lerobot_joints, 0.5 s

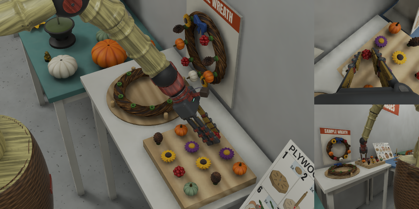R joints -13 27 44 78 94 -23 120, 738 52 30, 52 -28 -81, -46 -89 1, 34. Torso joints 262. Base. Camera 399 -929 1151, 12 71 -69, 98 -19 -3
{"j1.pos": -12.8, "j2.pos": 27.2, "j3.pos": 43.9, "j4.pos": 78.3, "j5.pos": 93.9, "j6.pos": -22.9, "j7.pos": 120.1, "grip.pos": 26, "t1.pos": 262.1, "forward.pos": 0.0, "left.pos": 0.0, "turn_left.pos": 0.0}

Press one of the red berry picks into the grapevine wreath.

{"j1.pos": -12.8, "j2.pos": 25.3, "j3.pos": 40.2, "j4.pos": 82.0, "j5.pos": 98.2, "j6.pos": -23.1, "j7.pos": 115.5, "grip.pos": 0, "t1.pos": 262.1, "forward.pos": 0.0, "left.pos": 0.0, "turn_left.pos": 0.0}
